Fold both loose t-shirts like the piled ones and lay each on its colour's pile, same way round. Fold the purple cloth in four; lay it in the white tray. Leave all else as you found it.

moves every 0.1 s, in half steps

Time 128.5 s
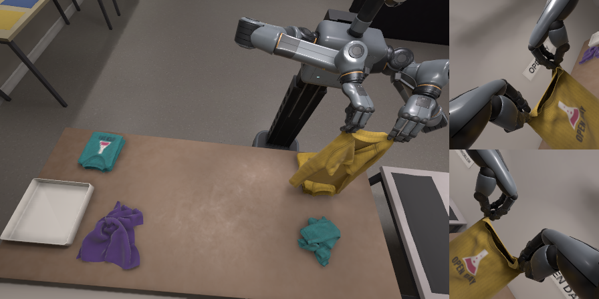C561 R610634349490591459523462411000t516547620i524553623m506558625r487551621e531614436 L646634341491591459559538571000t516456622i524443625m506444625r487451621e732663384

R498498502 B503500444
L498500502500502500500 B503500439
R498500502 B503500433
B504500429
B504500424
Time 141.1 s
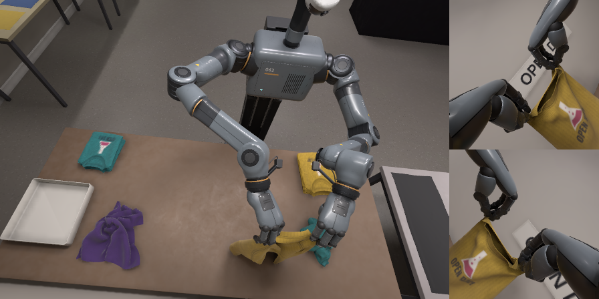C561 R539654271496591459536463414000t516547620i524553623m506558625r487551621e475626381 L576654268497591459549537579000t516456621i524444625m506444625r487451621e648662360

R502524538504500498500 L504524539504500498500
R503524543504500498500e480500518 L503524543
R503528545504500500500e480498520 L505524543504500500500
R503530545504500500500 L505528545506500501500
R503534545506500501500 L505532545506500499500e524516517
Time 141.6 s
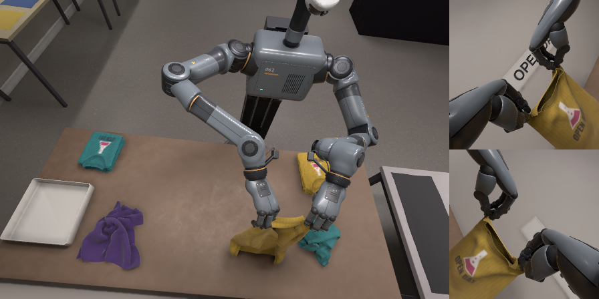C561 R540662283497593462535466413000t516547620i524553623m506558625r487551621e469628386 L577662279497593463549534580000t516456621i524444625m506444625r487451621e653669364

R503536545508500499500 L505536545506500499500
R505542547508500499500 L505540547508500499500
R504544549508500499500 L502544551508500499500
R504548553508500499500 L504546553508500499500
R502546551508500501500 L504546551508500499500
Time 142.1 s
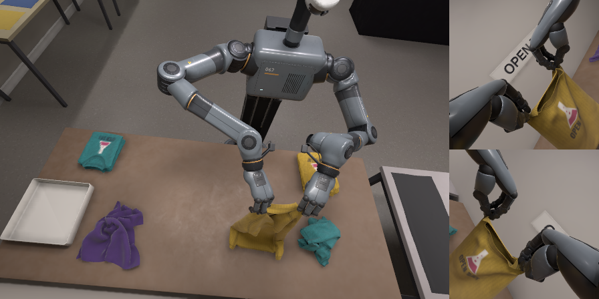C561 R541672295498595468535471411000t516547620i524553623m506558625r487551621e464631391 L578672291497595468549529582000t516456621i524444625m506444625r487451621e659675370

R502530532 L502530532
R501510512 L501510512
hold
hold
hold
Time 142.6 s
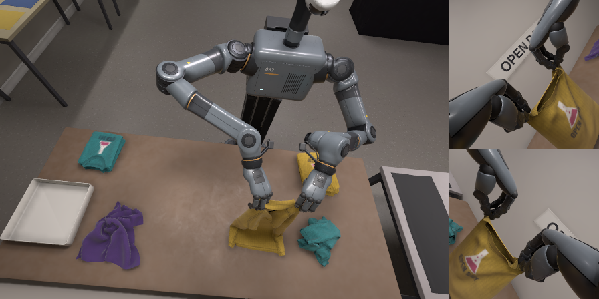C561 R541676299497595470535473410000t516547620i524553623m506558625r487551621e463632393 L579676296498595470549527583000t516456621i524444625m506444625r487451621e661678373

hold
hold
hold
hold
R501524524504500498500 L501524524504500500500
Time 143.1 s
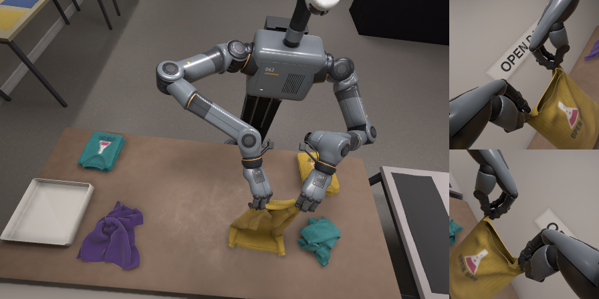C561 R541676299497595470535473410000t516547620i524553623m506558625r487551621e463632393 L579676296498595470549527583000t516456621i524444625m506444625r487451621e661678373

R504546549506500499500 L504546549506500501500
R505556563508500499500 L505556563508500499500
R502556565508500501500e488512519 L504554565508500499500
R503560563508500501500e486510518 L505558563508500499500
R505560559508500499500 L505560559508500499500
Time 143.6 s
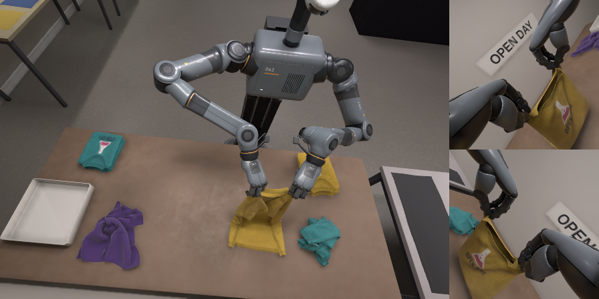C561 R542692316498597477535479409000t516547620i524553623m506558625r487551621e459636398 L580692313498597477549521584000t516456621i524444625m506444625r487451621e666686382

R505562561508500499500 L505558559508500499500
R503562563508500501500 L505560561508500499500
R503560561508498501500 L503558561508498499500
R505560561508498499500 L503558559508500499500
R503558559508500499500 L503556557508500499500
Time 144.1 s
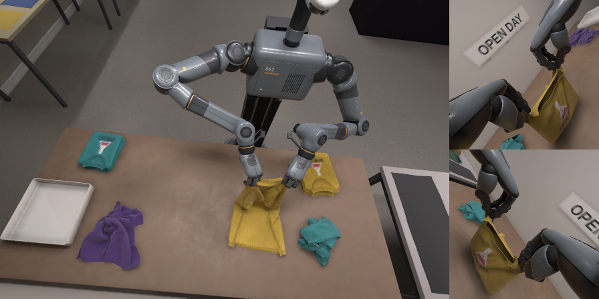C561 R544706331499599483535485408000t516547620i524553623m506558625r487551621e456643403 L581707328499599483549515586000t516456621i524445625m506444625r487451621e671692395

R503558557508500499500 L506556555506500499500
R503558557506500501500e497526512 L503556557506500499500e519512545
R503560557504500500500 L503558557t504480490e519510546
R505560557504500500500 L503558557504500500500e516512550
R505558559 L503558557504500500500e514510552
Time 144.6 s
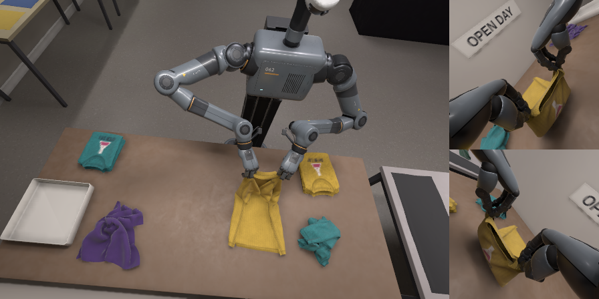C561 R545724348499599488535490407000t516547620i524553623m506558625r487551621e455651406 L582724345499599488549511586000t516454621i524448624m506444625r487451621e676695408

R503560559504500500500 L504560555504500498500
R503560557504500498500 L504560555
R504560555504500498500 L504558555504500500500
R504558555 L504558553504498500500
R502558553504500500500e504532515 L504558551504498500500
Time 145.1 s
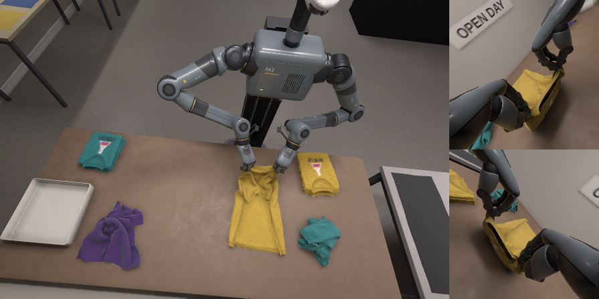C561 R546740363499600491535492407000t516547620i524553623m506558625r487551621e455662412 L584740360500600491549508587000t516454621i524448624m506444625r487451621e678697422

R502556551 L504554549
R503552547504500500500 L505552545502500498500
R503548545 L503548543
R503546543 L501546540502500500500e503496529
R503544541 L501544540
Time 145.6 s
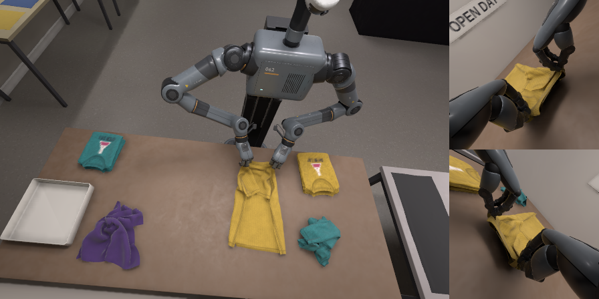C561 R547753376499600493535494406000t516547620i524553623m506558625r487551621e457671417 L585753372500600493549506587000t516454621i524448624m506444625r487451621e679697432

R502542536 L504542539
R502540536 L502540534
R503530529e505516509 L501530526
R500522520e504510502 L502522518
R499512508 L501512508
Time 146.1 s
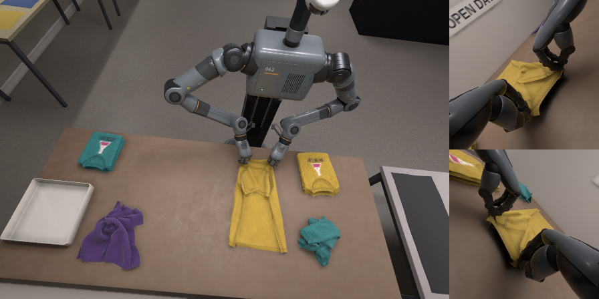C561 R548761383499600493535494406000t516547620i524553623m506558625r487551621e458676420 L585761380500600493549506587000t516454621i524448624m506444625r487451621e679697439

hold
hold
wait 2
R501508508 L501508508
R502518516 L502516516
R501522522 L501520522
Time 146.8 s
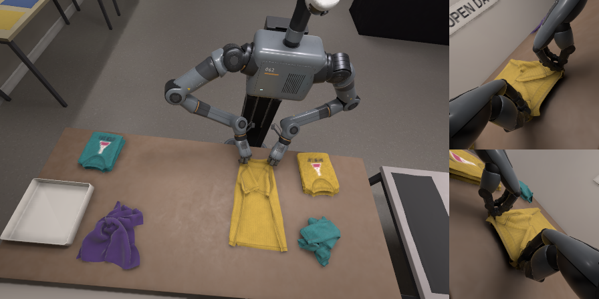C561 R548763385499600493535494406000t516547620i524553623m506558625r487551621e459678421 L585763382500600493549506587000t516454621i524448624m506444625r487451621e678697441

R499520522 L502520520
L501514512
R500504504 L500504504
hold
hold
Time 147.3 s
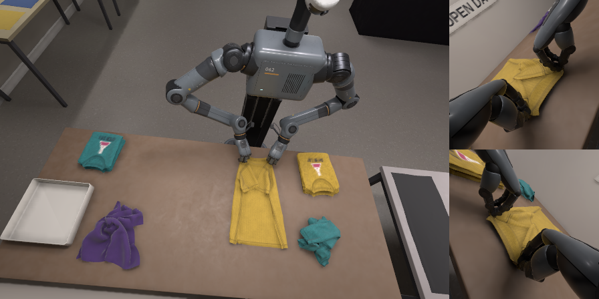C561 R548766388499600493535494406000t516547620i524553623m506558625r487551621e459679423 L586766384499600493549506587000t516454621i524448624m506444625r487451621e678697443

hold
hold
R500502502t504515493i499489496r500501500 L502502502t504483492i499512495m500508496r500499500
R500502504t503505498i500496498m500495497r500504500 L504504504t502493497i500505498m500504498r500496500
R497502506t502491503i500504501m500500499r499507500 L504504504t501507501i500495500m500498499r499490501
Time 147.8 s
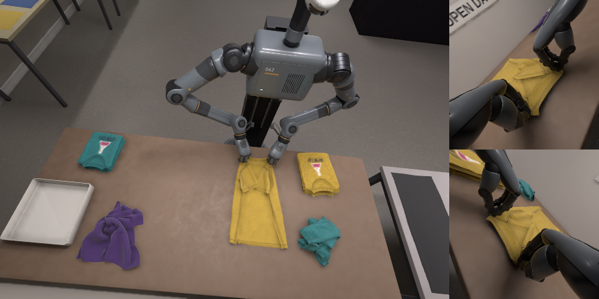C561 R548766388499600493535494406000t516547620i524553624m506558625r487552621e459679423 L586766385499600493550506587000t516454621i524447624m506443625r487450621e678697443

R497502506t501488503i501506501m500500499r499507500 L504504504t501510503i500495501m500499500r499493500
R497502506t501483503i501510501m500504499r499508500 L504504504t501516503i501490501m500494500r499491500
R498500504t500491502i501507501m500502500r500504500 L502504504t500509502i501494501m500497500r500496499
R498500504t500493501i501510501m500507500r499506500 L502502504t500508500i501493500m500494500r499493500
R500500504t500498500i501506500m500504500r500503500 L502500504t500501500i500499500m500499500r500498500
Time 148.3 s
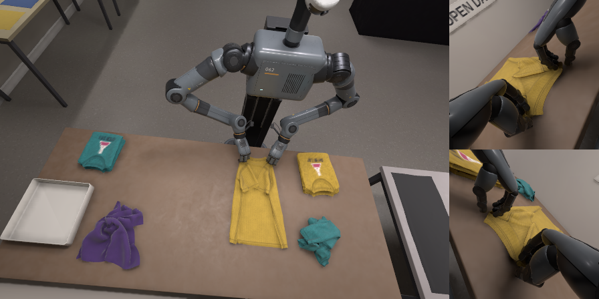C561 R547766389499600493535494406016t517531624i525564625m506563625r486562621e459679424 L587767386499600493549506587014t517469624i525438625m506438625r486438621e679696444

R499500506t500495500i501508500m500508500r499506500 L502498504t500505500i501495500m500493500r499494500
R497500506t500498500i500500499m500504500r500502500 L502500504t500502500i500498500m500497500r500498500
R498500504t500495500i500502500m500506500r499506500 L504500504t500506500i501494500m500494500r499494500
R498498504m500502500 L504498502
R498490502r500503500 L504488500
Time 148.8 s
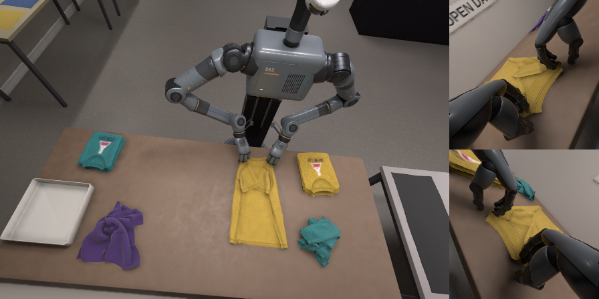C561 R547766391499600493535494406029t517525624i526569625m506571625r485569621e458679424 L587767387499600493549506587027t517475624i525432625m506431625r485431621e679696445

R496478500m500499500 L504478498e511492493
R495462495 L507462495e515488490
R491450493 L507450493e517484492
R491446491 L507446491e517484494
R491448493 L509448491e515484492
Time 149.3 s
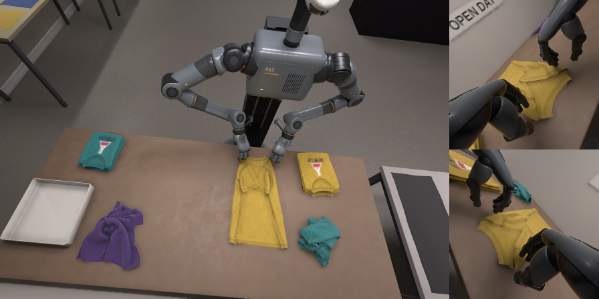C561 R545756389499600493535494406030t517524624i526570625m506570624r485570621e455672425 L589756386499600493549506587029t517476624i526430625m506430625r485430621e683692443

R493458495 L509458495e513488493
R495470495 L504470496e509492495
R498484498 L502484498
hold
R500500500
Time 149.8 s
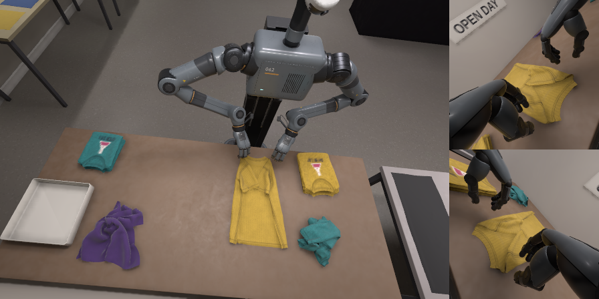C561 R544749389499600493535494406030t517524624i526570625m506570624r485570621e453667426 L590750385499600493549506587029t517476624i526430625m506430625r485430621e685690442

hold
L504500498
L521498492500506500500
L542494487500512500500
L567492478502520498500
L586492472502526498500
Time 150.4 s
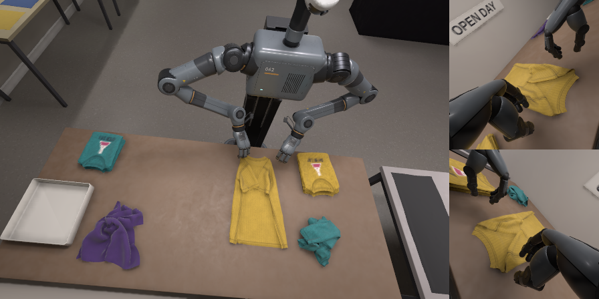C561 R544749389499600493535494406030t517524624i526570625m506570624r485570621e453667426 L599749382500600494556505582029t517476624i526430625m506430625r485430621e693680439

L592492469502528500500e560366455
L592494471504528500500
L592496469504528498500
L592498471504526498500
L592498471502526498500
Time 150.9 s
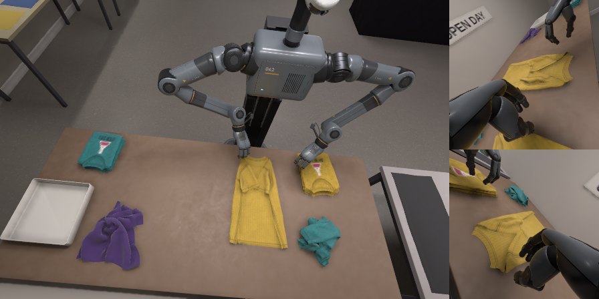C561 R544749388499600493535494406030t517524624i526570625m506570624r485570621e453667425 L625747373499600498575502566029t517476624i526430625m506430625r485430621e703646428

L590500472502528498500
L590502472502528498500
L590504470502528500500
L594504471502528500500
L600504471502530498500
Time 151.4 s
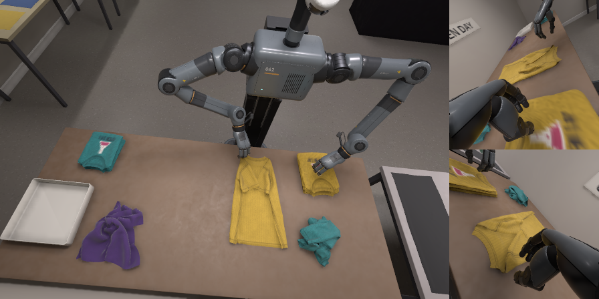C561 R544749388499600493535494406030t517524624i526570625m506570624r485570621e453667426 L650747364500600499590501544029t517476624i526430625m506430625r485430621e702633421

L604508472500530498500
L604510472500530500500
L600512473500530500500
L592512475500530500500
L579514475500530500500
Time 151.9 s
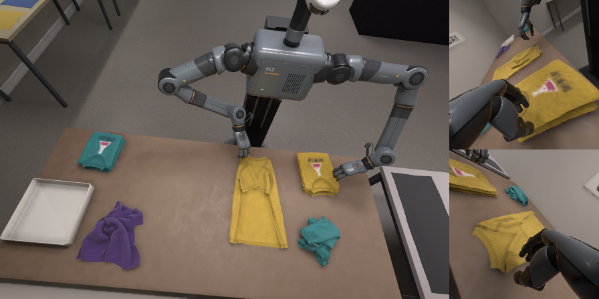C561 R544749389499600493535494406030t517524624i526570625m506570624r485570621e453667426 L677749357500600499599500517029t517476624i526430625m506430625r485430621e702640419

L565518479500528498500
L546522483500524498500
L532530488500518498500
L523548491500510500500
L517562492500504500500
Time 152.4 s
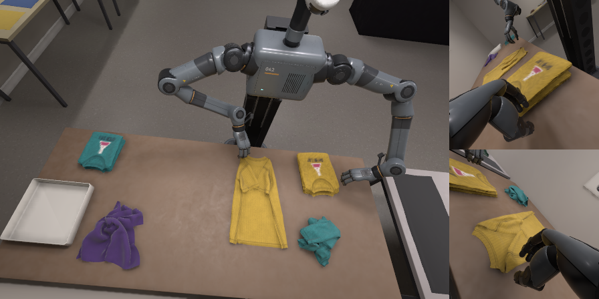C561 R544749388499600493535494406030t517524624i526570625m506570624r485570621e453667426 L689756352499600500600501498029t517476624i526430625m506430625r485430621e700654413

L511556491500504498500
L505544493500504498500
L497524494
L489508495500502498500
L479500491
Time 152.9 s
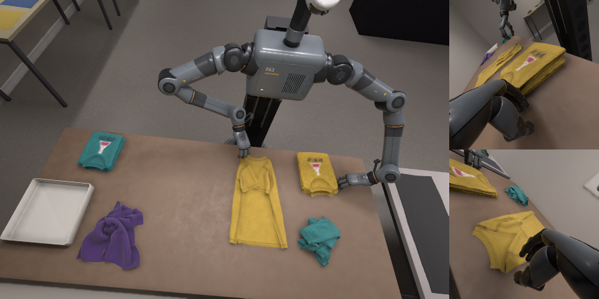C561 R544749388499600493535494406030t517524624i526570625m506570624r485570621e453667425 L690766350500600500600500495029t517476624i526430625m506430625r485430621e697663409

L473498491498502500500
L469500492m500499500
L470500495500502500500
L472500495
L480498496500502500500
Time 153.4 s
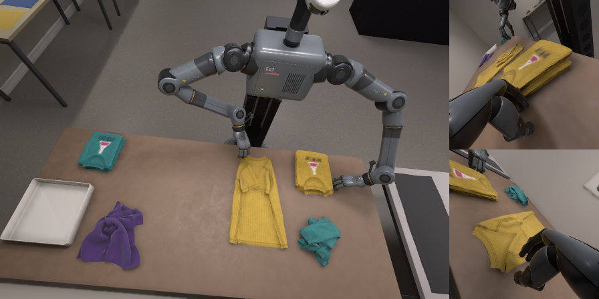C561 R544749388499600493535494406030t517524624i526570625m506570624r485570621e453667425 L682766348500600500600500493029t517476624i526430625m506431624r485430621e697663408

L496494498500502500500m500498501
L514486498
L519472496500496500500
L513460495500490500500m500501500
L502446496500484500500
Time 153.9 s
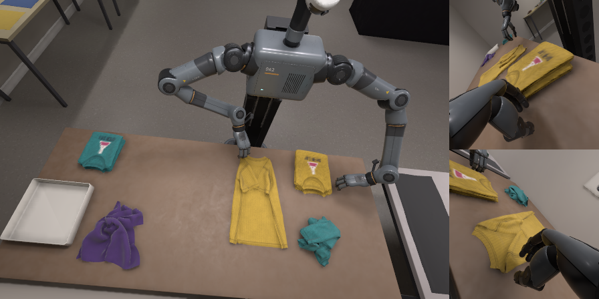C561 R544749388499600493535494406030t517524624i526570625m506570624r485570621e453667425 L684760347500600500600500496030t517476624i526430625m506429625r485430621e698659409

L493438495500480500500
L487442494502482500500
L487454494502488500500
L493476495500494502500
hold
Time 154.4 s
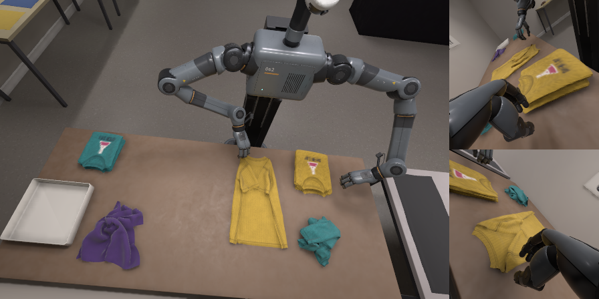C561 R544749389499600493535494406030t517524624i526570625m506570624r485570621e453667425 L682748346500600500600500509030t517476624i526430625m506430625r485430621e701648413

hold
L500500500500500500500
L500498502t500501500i500498500m500498500r500498500
L499498508
L496500514500504500500t500502500i500498500
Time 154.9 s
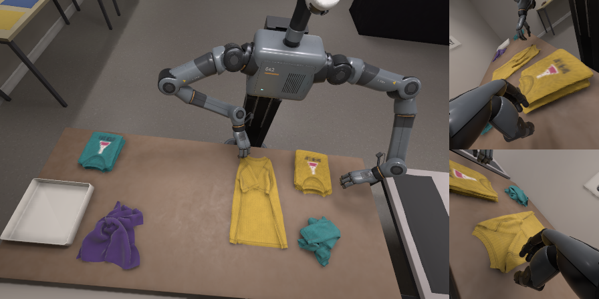C561 R544749388499600493535494406030t517524624i526570625m506570624r485570621e453667425 L682748347500600500600500509032t517477624i526429625m506429625r485428621e701647413

L493502523500506500500t500504500i500497500m500497500r500497500
L492502531500508500500t500502500i500499500m500498500r500499500
L490500535500508500500t500505500i500495500m500495500r500495500
L488500537500508500500t500502500i500498500m500499500r500498500
L485500539500508500500t500506500i501494500m500494500r499494500
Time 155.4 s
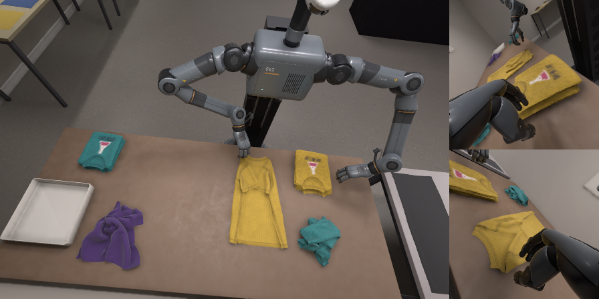C561 R544749388499600493535494406030t517524624i526570625m506570624r485570621e453667425 L679748355500600500600500503041t516482624i526424625m506424625r485424621e702643416

L483500540500508500500t500502500i500499500m500499500r500499500
L483500540500508500500t500506500i501494500m500494500r499494500
L481500542500508500500t500502500i500499500m500499500r500499500
L479500542500508500500t500506500i501494500m500494500r499494500
L479502542502508500500t500502500i500499500m500499500r500499500
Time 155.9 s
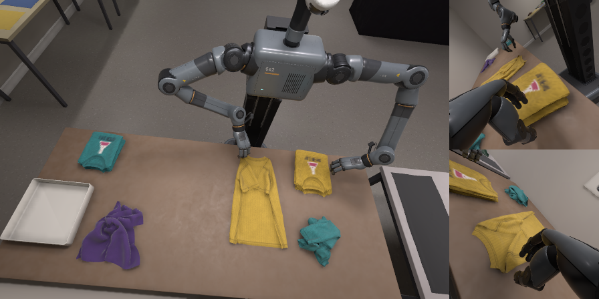C561 R544749388499600493535494406030t517524624i526570625m506570624r485570621e453667425 L675748366500600499600500495051t516487624i527419625m506419625r484419621e702637419

L479502544502508500500t501506500i501494500m500494500r499494500
L479502544500508500500t501502500i500498500m500498500r500498500
L477502546500508500500t500507500i501493500m500493500r499493500
L474500547500508500500t500502500i500498500m500498500r500498500
L474500547500508502500t500507500i501493500m500493500r499493500
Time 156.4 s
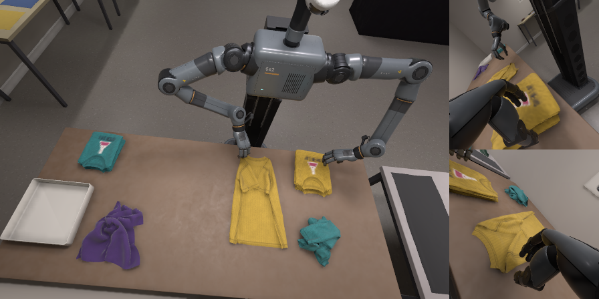C561 R544749388499600493535494406030t517524624i526570625m506570624r485570621e453667425 L669749378501600500599499488065t517494624i527412625m506412625r484412621e702631421

L474502547500508502500t500503500i500497500m500497500r500497500
L472502549500508500500t500508500i501493500m500492500r499492500
L467502555500510500500t500504500i500497500m500497500r500497500
L461502562500512500500t500508500i501493500m500492500r499493500
L456504567500512500500t500504500i500496500m500496500r500496500
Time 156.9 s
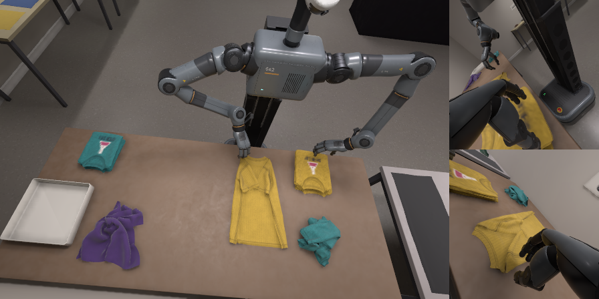C561 R544749388499600493535494406030t517524624i526570625m506570624r485570621e453667425 L660749392500600500598500479082t517503624i528404625m506404625r483404621e701626422

L452506567500512500500t500507499i501493500m500493499r499493500
L454506565500512500500t500504499
L459506558502512500500t500506499i501495499m500493500r499494500
L469508545500512500500t500502500i500499500m500497500r500498499
L479516528500510502500t501503499i500497499m500496500r500496499
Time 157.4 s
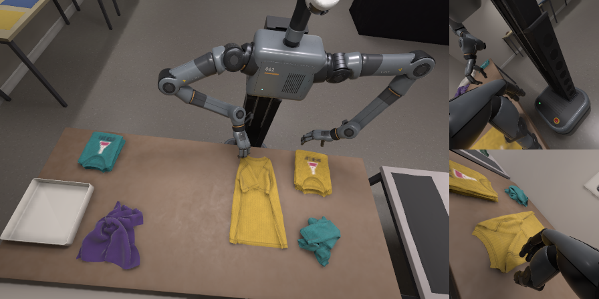C561 R544749389499600493535494406030t517524624i526570625m506570624r485570621e453667425 L649752408501600499595499467096t516511623i529396624m506395625r482396621e701627423

L488524515
L495542507502502500500r500498500
L498554504
L498552502
L498540498
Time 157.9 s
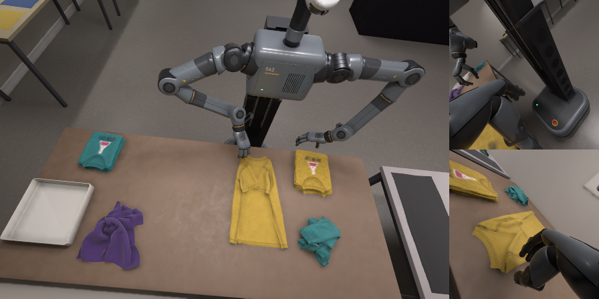C561 R544749388499600493535494406030t517524624i526570625m506570624r485570621e453667425 L647761411500600500594500465096t517513622i529395624m506393625r482393621e703640425

L499522490
L502506480
L505500474
L505500474
L507500477
